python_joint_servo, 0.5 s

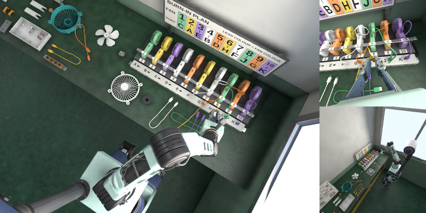R joints 20 41 -19 120 116 43 -148, 560 -219 111, 71 9 -70, 15 -99 3, 15. Torso joints 372. Base. Camera 254 -89 1232, 16 12 -98, 52 -85 -1
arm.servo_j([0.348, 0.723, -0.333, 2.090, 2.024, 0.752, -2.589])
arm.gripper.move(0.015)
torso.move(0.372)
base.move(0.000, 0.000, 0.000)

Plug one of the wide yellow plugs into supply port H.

arm.servo_j([0.257, 0.817, -0.330, 2.100, 2.337, 0.720, -2.675])
arm.gripper.move(0.000)
